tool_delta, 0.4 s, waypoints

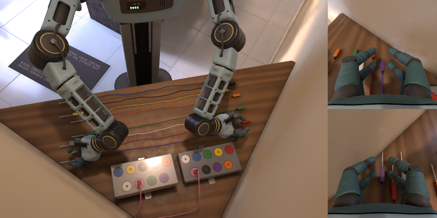R -270 852 200, -70 70 -14, -20 0 98, 26, tips 19 -21 131, 19 21 131, -19 21 131, -19 -21 131. L 341 850 325, 87 47 17, 20 0 -98, 25, tips 19 21 131, 19 -21 131, -19 -22 131, -19 21 131. Base. Camera 906, 5 91 42, 100 -5 0

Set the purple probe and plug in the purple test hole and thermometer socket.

R496501504500500500483t500511497i500484495m500485495r500514495 L493500501500500499489t500494499i500510497m500510497r500490497 B501500500
